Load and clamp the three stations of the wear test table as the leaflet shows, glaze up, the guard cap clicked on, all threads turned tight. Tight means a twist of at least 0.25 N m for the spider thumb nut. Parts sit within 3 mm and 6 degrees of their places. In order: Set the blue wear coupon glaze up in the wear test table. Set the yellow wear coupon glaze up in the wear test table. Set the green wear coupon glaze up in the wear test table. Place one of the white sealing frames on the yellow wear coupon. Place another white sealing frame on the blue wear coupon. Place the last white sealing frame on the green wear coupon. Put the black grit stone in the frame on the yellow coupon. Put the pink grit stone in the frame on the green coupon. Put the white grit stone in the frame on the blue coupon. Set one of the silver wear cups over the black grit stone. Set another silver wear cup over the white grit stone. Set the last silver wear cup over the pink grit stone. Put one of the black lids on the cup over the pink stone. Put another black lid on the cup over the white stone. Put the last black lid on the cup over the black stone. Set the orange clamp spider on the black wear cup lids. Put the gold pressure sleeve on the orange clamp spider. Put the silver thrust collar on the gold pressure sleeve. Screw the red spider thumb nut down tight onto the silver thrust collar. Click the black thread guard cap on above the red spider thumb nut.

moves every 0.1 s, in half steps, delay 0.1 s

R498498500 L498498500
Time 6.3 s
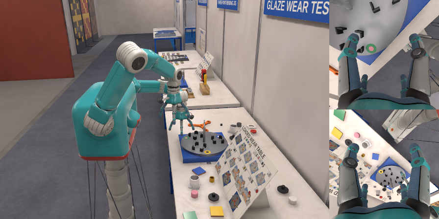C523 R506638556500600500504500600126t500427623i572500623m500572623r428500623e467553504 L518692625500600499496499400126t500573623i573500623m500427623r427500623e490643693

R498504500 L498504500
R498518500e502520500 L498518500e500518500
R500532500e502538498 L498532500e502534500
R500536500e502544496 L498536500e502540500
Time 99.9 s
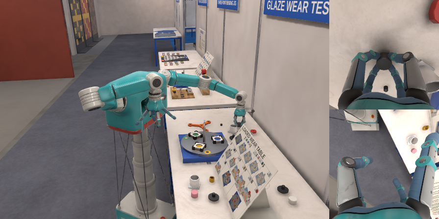C523 R483643548500600500527500404065t500461620i595500610m500539620r405500610e416601524 L626721695501600500553500416027t500520622i521500622m500479622r480500622e565650731

hold
L498470486500502502500
L499446468500506502500
L494434434500512500500
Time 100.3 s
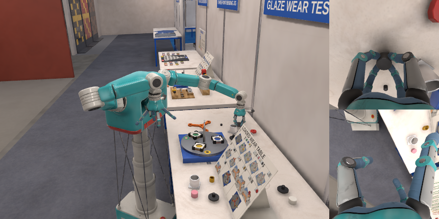C523 R484643548500600500527500404065t500461620i595500610m500539620r405500610e416601524 L626719694500600500553500415027t500520622i521500622m500479622r480500622e566649731

L486436406500516500500
L479440389500520500500
L473446385500524500500
L465448383500526500500
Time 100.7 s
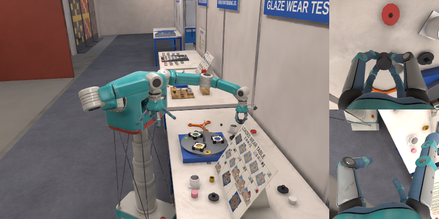C523 R483643548500600500527500404065t500461620i595500610m500539620r405500610e416601524 L624706676500600500543500410027t500520622i521500622m500479622r480500622e568644721

L459452385500528500500
L451458387500530500500
L445462387500530500500
L437466388500530500500
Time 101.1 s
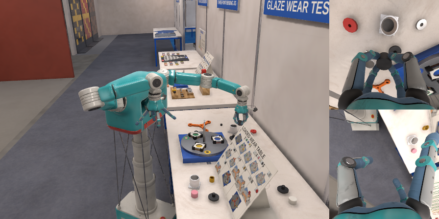C523 R483643548500600500527500404065t500461620i595500610m500539620r405500610e416601524 L615697650500600500523500403027t500520622i520500622m500479622r480500622e567639705

L429470392498532500500
L420476398498532500500
L414482402500530500500
L406488410500530500500
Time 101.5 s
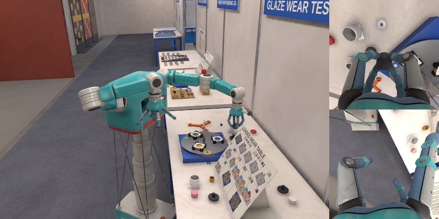C523 R483643548500600500527500404065t500461620i595500610m500539620r405500610e416601524 L600691626500600500499500400027t500520622i520500622m500479622r480500622e563636689

L400494418500530500500
L394502427498530500500
L385508437498528500500
L381516451500526500500
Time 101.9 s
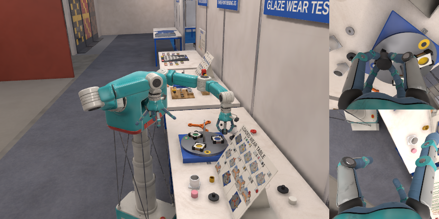C523 R483643548500600500527500404065t500461620i595500610m500539620r405500610e416601524 L578690608500600500476500403027t500520622i520500622m500479622r480500622e558636678

L379522463500524500500
L388528479500520500500
L404528494500516500500
L426522504498510502500
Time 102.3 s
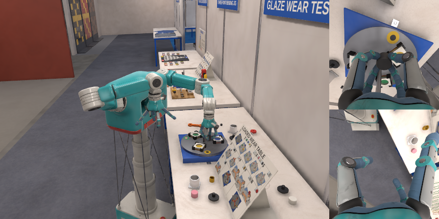C523 R483643548500600500527500404065t500461620i595500610m500539620r405500610e416601524 L553695600500600500459500409027t500520622i520500622m500479622r480500622e554639672

L448514507498506502500i478499489r522499489
L474508505500504500500i478499489r522499489
Li478499489r522499489
Li478499489r522499489
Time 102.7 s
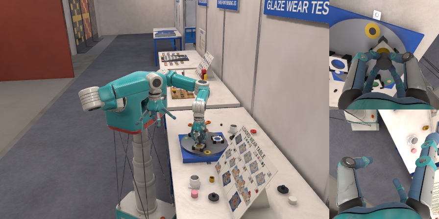C523 R483643548500600500527500404065t500461620i595500610m500539620r405500610e416601524 L541700600500600500454500411027t500520622i520500622m500479622r480500622e553642672

Li478499489r522499489
Li478499489r522499489
L502502502i478499489r522499489
L504510502i478499489r522499489
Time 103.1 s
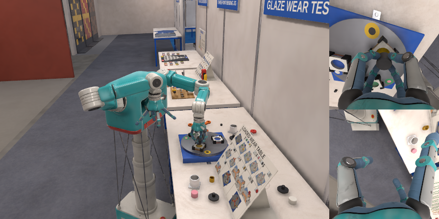C523 R483643548500600500527500404065t500461620i595500610m500539620r405500610e416601524 L541700600500600500454500411027t500520622i520500622m500479622r480500622e553642672

L504512502i478498489r522498489
L502512500i478498489r522498489
L500510500i478498489r522498489
L498508502i478498489r522498489
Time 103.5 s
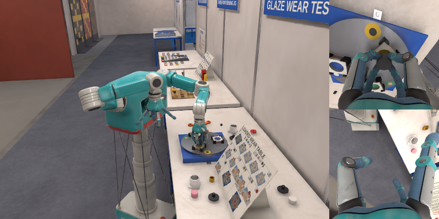C523 R483643548500600500527500404065t500461620i595500610m500539620r405500610e416601524 L542703600500600500454500411027t500520622i520500622m500479622r480500622e553643672

L498508502i478498489r522498489
L498508502i478498489r522498489
L500508500i478498489r522498489
L500506500i478498489r522498489
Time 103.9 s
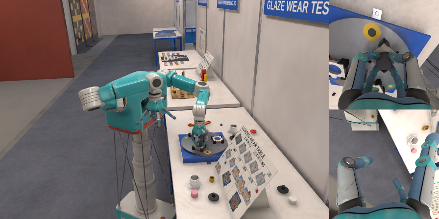C523 R483643548500600500527500404065t500461620i595500610m500539620r405500610e416601524 L542705601500600500454500411027t500520622i520500622m500479622r480500622e553645672

L498502500i478498489r522498489
Li478498489r522498489
Li478498489r522498489
Li478498489r522498489
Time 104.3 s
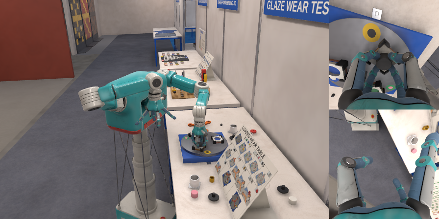C523 R483643548500600500527500404065t500461620i595500610m500539620r405500610e416601524 L542706600500600500454500411027t500520622i520500622m500479622r480500622e553645672

Lt500489495i483498492m500517492r517498492
Lt500496499i494499498m500506498r506499498
Lt500501500i501500500m500499500r499500500
Lt500502500i502500500m500498500r498500500
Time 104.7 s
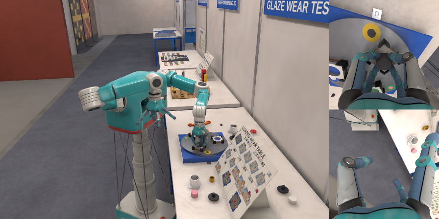C523 R483643548500600500527500404065t500461620i595500610m500539620r405500610e416601524 L542706600500600500454500411028t500521623i521500622m500479623r479500622e553645672

Lt500503500i503500500m500497500r497500500
Lt500504500i504500500m500497500r496500500
Lt500507500i505500500m500494500r494500500
Lt500507500m500493500
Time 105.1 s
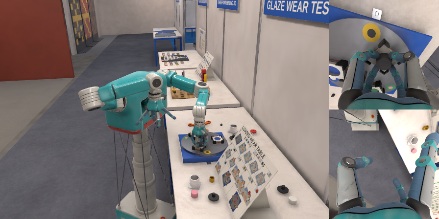C523 R483643548500600500527500404065t500461620i595500610m500539620r405500610e416601524 L542706600500600500454500411034t500524623i524500623m500476623r476500622e553645672

Lt500506501i503500501m500493501
Rt500498501i499500500m500502501r501500500 Lt500501501i503500501r497500501
Rt500488504i494500505m500511504r507500505 L500498502i503500501
Rt500477505i485500510m500523505r515500510 Li503500501r499500501
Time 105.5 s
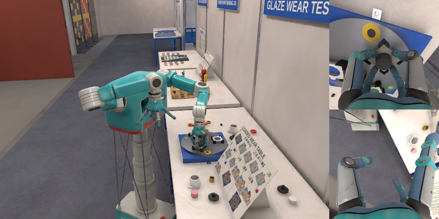C523 R483643548500600500527500404066t500460620i594500610m500540620r405500610e416601524 L542706600500600500454500411047t500531623i527500623m500470623r471500623e553645672

Rt500475502i482500510m500529502r518500510 Li503500501m500501500
Rt500480499i485500507m500522499r513500506 Li501500500m500502500
Rt500488498i492500503
Rt500494499m500505499 Li499500500
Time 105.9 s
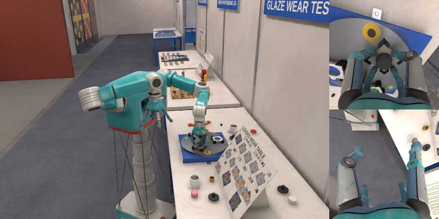C523 R483643548500600500527500404121t500433624i575500623m500568624r425500624e416601524 L542706600500600500454500411047t500530624i530500624m500469623r471500623e553645672

Li499500500m500501500
Rt500502500i499500499m500498500r501500499
R512508488500504500500t500513500i491500499m500488500r510500500 L498476504r499500501
R531522473500512500500i489500500m500488500r512500500 L494446510
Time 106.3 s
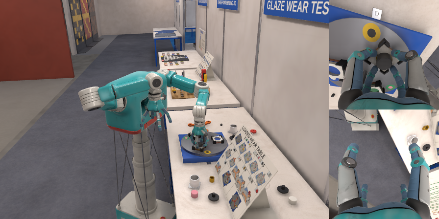C523 R483643548500600500527500404126t500428623i572500623m500572623r428500623e416601524 L542706600500600500454500411046t500530624i529500623m500470623r471500623e553645672

R549542457500522500500t500511500i489500500m500489500r512500500 L479430538
R561558447500530500500t500507500i489500500m500489500r511500500 L462430573r500500499
R567570442498536500500t500505500i489500500m500488500r512500500e554518491 L456438603
R569576442498542500500t500504500i489500500m500488500r512500500 L457444615
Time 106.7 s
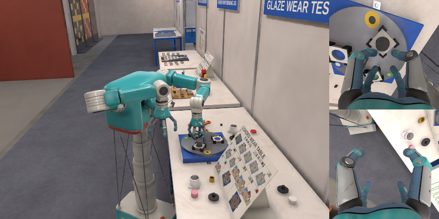C523 R493652539500600501512501401102t500442623i558500623m500557623r443500623e423604522 L538694609500600500454500411045t500530624i529500623m500471623r470500624e558639679

R567582442498546498500t500505500i489500500m500488500r512500500 L467448621
R565588444498550498500t500507500i488500500m500488500r512500500 L475448625
R561592447498550500500t500508500i488500500m500488500r512500500 L489448626
R557596451498548500500t500509500i488500500m500488500r512500500 L505446624
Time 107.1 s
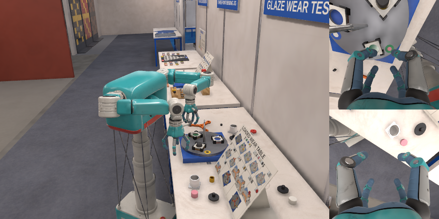C523 R509670527500600500478500402080t500449623i545500623m500543623r457500623e437610521 L531682634500600499454499411045t500530624i529500623m500471623r470500623e566633698

R551600455498548498500t500509500i493500500m500495500r505500500 L521444621
R547604459498546498500t500511500i495500500m500495500r505500500e556556509 L537440615
R539600467498540498500t500512500i496500500e558552513 L553438607
R531590475498532498500t500503499i492500498m500492498r508500498 L566436600502500500500
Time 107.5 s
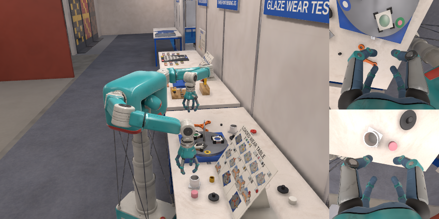C523 R520693517499600500446500416060t500460623i534500623m500534623r466500623e450622522 L536671660500600499454499411045t500530624i529500623m500471623r470500623e568625725

R520572482500522498500t500500499i498500500m500499500r501500500 L576432590
R512552488500514498500t500503499i497500499m500498499r502500499 L582430578502500500500
R506530494498508498500t500508499i493500498m500494498r506500498 L576430570
R502510498t500512498i487500496m500487496r513500496 L567432562
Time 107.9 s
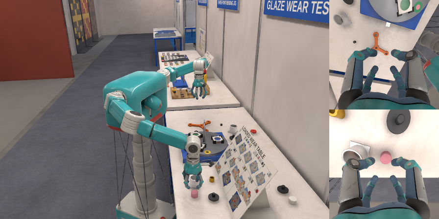C523 R526709512500600501431500427050t500466623i530500623m500529623r470500623e459632525 L552656679500600499454500411045t500530624i529500623m500471623r470500623e559618750

Rt500500501i503500501m500503501r497500501 L545440549
R498498500500500500500 L521452539
L505470524
R498496502
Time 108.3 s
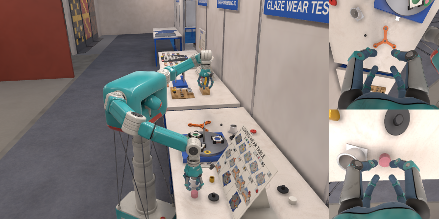C523 R526711512500600500430500428043t500471623i527500622m500527622r473500622e459633525 L562644691500600499454499411045t500530624i529500623m500471623r470500623e553614759

hold
hold
hold
hold
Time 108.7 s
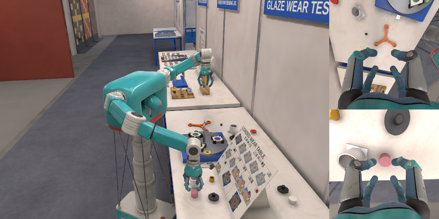C523 R526711512500600500430500428048t500469623i531500623m500531623r469500623e459633525 L563643692500600500454500411045t500530624i529500623m500471623r470500623e553613760

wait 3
R506516498 L498498502
R512534496
R508536498
R502526500 L498498500
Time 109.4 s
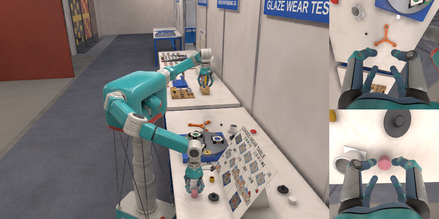C523 R527715511500600500430500428048t500469623i531500623m500531623r469500623e461636527 L563643692500600500454500411045t500530624i529500623m500471623r470500623e553613760

R498518500
R498514502t500505500i496500500m500496500r504500500
R500508500i495500500m500495500r505500500
R498504500
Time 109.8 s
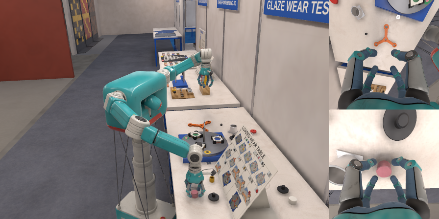C523 R528720511500600500430500428047t500470623i530500623m500530623r470500623e463639528 L562643692500600500454500411045t500530624i529500623m500471623r470500623e553613760

Rt500505498i493500498m500493498r507500498
R498498502t500501500i499500500m500499500r501500500
hold
Rt500503501i497500501m500497501r503500501
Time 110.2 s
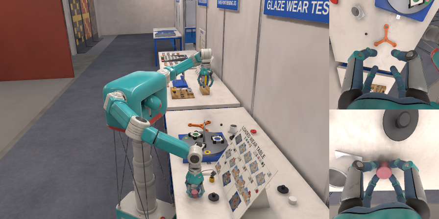C523 R528721511500600500430500428035t500476622i524500622m500524622r476500622e463640528 L562643692500600500454500411045t500530624i529500623m500471623r470500623e553613760

Rt500504500
Rt500505500i495500500m500495500r504500500
Rt500501499i498500499m500498499r501500499
Rt500507497i490500496m500489496r510500496
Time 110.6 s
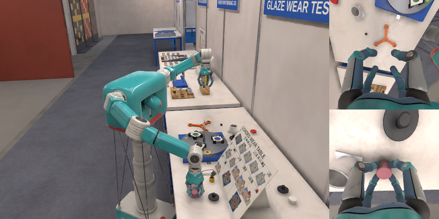C523 R528721511500600500430500428031t500478623i522500623m500523624r477500623e463640528 L563643692500600500454500411045t500530624i529500623m500471623r470500623e553613760

R498498500t500513494i481500491m500481491r519500491
Rt500517492i477500488m500476487r524500488
Rt500516492
Ri478500488r522500488
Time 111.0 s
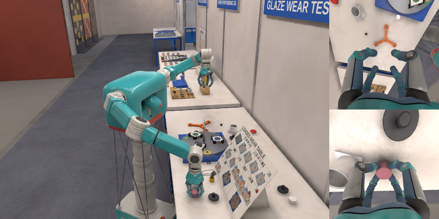C523 R528721511500600500430500428028t500480623i520500623m500521623r479500622e463640528 L563643692500600500454500411045t500530624i529500623m500471623r470500623e553613760

hold
hold
R498466506
R498434514
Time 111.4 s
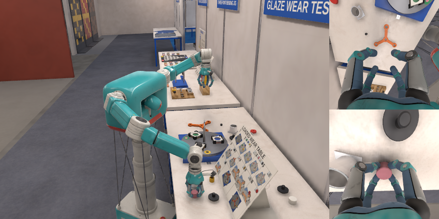C523 R528721511500600500430500428027t500480622i520500622m500521623r479500622e463640528 L563643692500600500454500411045t500530624i529500623m500471623r470500623e553613760

R495414538500502500500
R490408566500504500500
R490412590500506500500
R492424602500506500500
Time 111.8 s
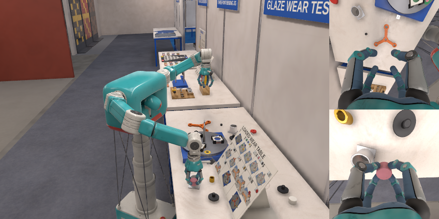C523 R527705519500600500429500429027t500480622i520500622m500521623r479500622e458628525 L563643692500600500454500411045t500530624i529500623m500471623r470500623e553613760

R493434612502506500500
R495442616502506500500e510456512
R497450620500506502500
R499458624500506502500
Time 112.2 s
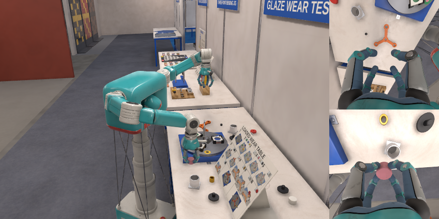C523 R525691543501600500426500433027t500480622i520500622m500521622r479500622e457618526 L563643692500600500454500411045t500530624i529500623m500471623r470500623e553613760

R501466624500508500500
R505472626502508500500
R507480628502508500500
R509486628500506500500e565484556
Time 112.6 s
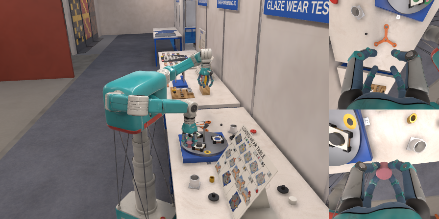C523 R526683570500600500423500437027t500480622i520500622m500521622r479500622e466612533 L562643692500600500454500411045t500530624i529500623m500471623r470500623e553613760

R511494628500506500500e568486566
R515502628500508500500
R519510626500508500500
R521518623500506498500
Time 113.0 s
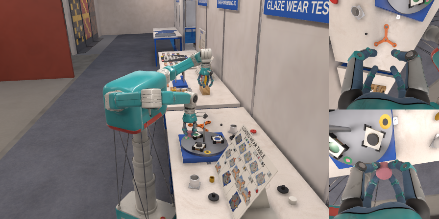C523 R529683598500600500419499441027t500480622i520500622m500521622r479500622e481610547 L562643692500600500454500411045t500530624i529500623m500471623r470500623e553613760

R525530619502504498500
R527538615502504500500
R528546599500504500500
R528548579500504498500
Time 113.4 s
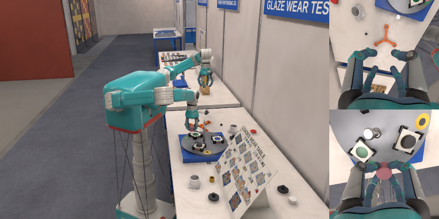C523 R534689624499600500417499444027t500480622i520500622m500521622r479500622e495616567 L562643692500600500454500411045t500530624i529500623m500471623r470500623e553613760

R523540555
R515530534500502498500
R508516516
hold
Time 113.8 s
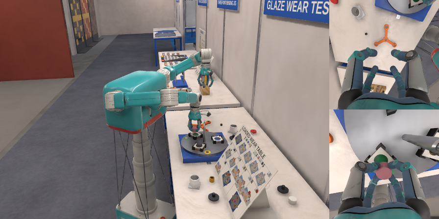C523 R539699637500600500416500446027t500480622i520500622m500521622r479500622e500623580 L563643692500600500454500411045t500530624i529500623m500471623r470500623e553613760

hold
hold
R502510502
R504520504
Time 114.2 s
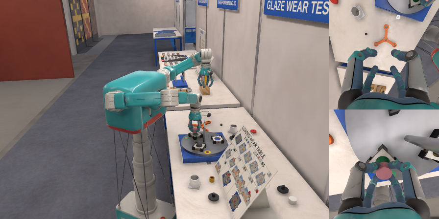C523 R540699638500600500416500446027t500480622i520500622m500521622r479500622e500624581 L562643692500600500454500411045t500530624i529500623m500471623r470500623e553613760

R502518504
R500510502
R500508500
R500508500
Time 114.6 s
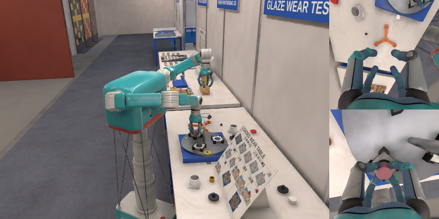C523 R540704638500600500416500446027t500480622i520500622m500521622r479500622e501626582 L563643692500600500454500411045t500530624i529500623m500471623r470500623e553613760

R498506502
R498504502
hold
hold
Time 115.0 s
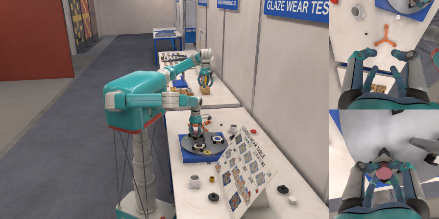C523 R541706638500600500416500446027t500480622i520500622m500521622r479500622e501628583 L563643692500600500454500411045t500530624i529500623m500471623r470500623e553613760

hold
Rt500508496i488500495m500488495r512500495
R498496500t500501500i499500500m500499500r501500500
Rt500499500i501500500m500501500r499500500
Rt500497500i502500500m500502500r498500500
Rt500497499i503500499m500503499r497500499
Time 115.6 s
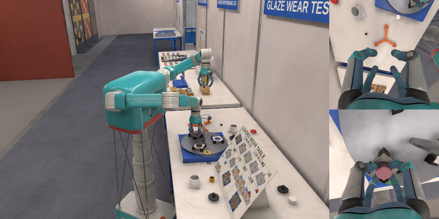C523 R541706638500600500416500446031t500478623i522500623m500522623r478500623e501628583 L563643692500600500454500411045t500530624i529500623m500471623r470500623e553613760

Rt500494500i506500500m500506500r494500500
Ri506500500
hold
R498488500 L504496494500492500500
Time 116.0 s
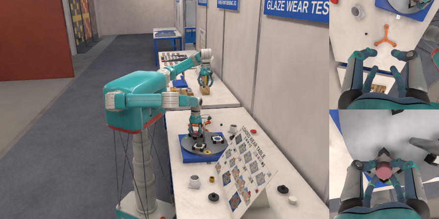C523 R541705638500600500416500446041t500473623i527500623m500527623r473500623e501628583 L563643692500600500454500411045t500530624i529500623m500471623r470500623e553613760

R496464496t500499500 L521494472500468500500e515492472
R490440486e493456478 L535494451500442500500e523484453
R475424459 L539492441500424500500e525480445
R461418439 L539492443500416498500e521478444
